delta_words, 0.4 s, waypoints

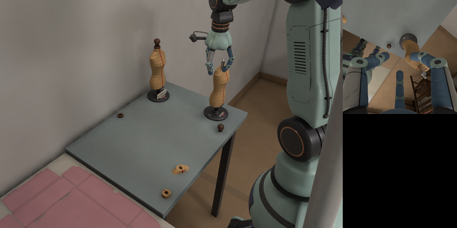R 171 494 923, 1 100 2, 58 -2 81, 50, tips 0 -34 147, 28 17 146, -28 16 147. Base. Camera 1576, 1 61 79, 100 -1 0

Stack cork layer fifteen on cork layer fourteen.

R left 58 down 70 near 109 tipnear 1 cw 11 open 1t500500500i501500500m500500500 B500500500
